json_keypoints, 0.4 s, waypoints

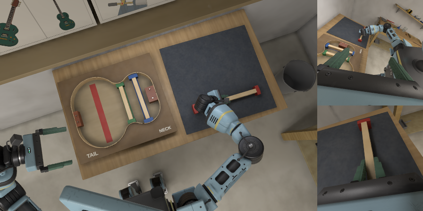R 436 -644 42, -4 -79 -62, -100 4 0, 22. L 431 90 477, -10 -90 -42, -97 0 23, 110. Base. Camera 331 -211 1271, 16 -6 -99, -33 -94 0
{"right": {"points": [440.6, -549.8, 115.4, 457.1, -645.2, 41.5, 415.4, -643.3, 41.5]}, "left": {"points": [443.4, 197.8, 527.8, 367.8, 89.9, 492.0, 494.4, 89.3, 462.6]}, "base": [0.0, 0.0, 0.000]}

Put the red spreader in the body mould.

{"right": {"points": [440.4, -544.9, 173.6, 446.5, -639.9, 99.9, 426.6, -639.1, 100.0]}}
